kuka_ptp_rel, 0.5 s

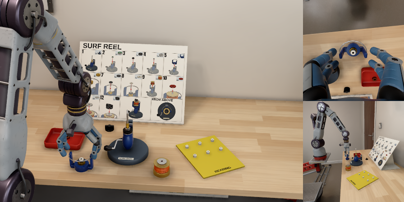R joints 17 14 133 0 33 -103, 671 -111 70, 0 0 -100, 7 100 0, 82, tips 18 -49 146, 18 49 146, -18 49 146, -18 -49 147. Torso joints 334. Camera -517 -414 952, 87 5 -50, 7 -100 1

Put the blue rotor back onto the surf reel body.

PTP_REL {A1 -0.05, A2 5.11, A3 1.34, A4 -0.01, A5 -6.44, A6 0.55}
GRIP(74.6)
SET_thumb({thumb_x 0.0, thumb_y 1.4, thumb_z 0.2})
SET_index({index_x 0.0, index_y -2.5, index_z -0.1})
SET_middle({middle_x 0.0, middle_y -2.8, middle_z 0.0})
SET_ring({ring_x 0.0, ring_y 1.5, ring_z 0.1})
